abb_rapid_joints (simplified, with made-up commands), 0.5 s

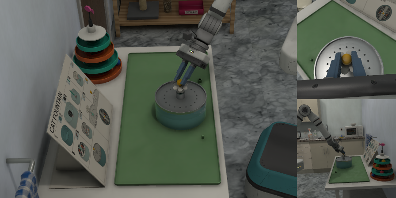R joints -46 37 113 127 22 34, 451 510 160, 24 69 -68, 94 -33 0, 20. Torso joints 545. Camera -81 1809 1241, 35 -69 -64, -91 -42 -5
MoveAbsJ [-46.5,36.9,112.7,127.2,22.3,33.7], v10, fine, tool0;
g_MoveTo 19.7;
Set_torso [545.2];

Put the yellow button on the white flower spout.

MoveAbsJ [-46.5,38.0,112.6,129.2,22.9,31.4], v20, fine, tool0;
g_MoveTo 0.3;
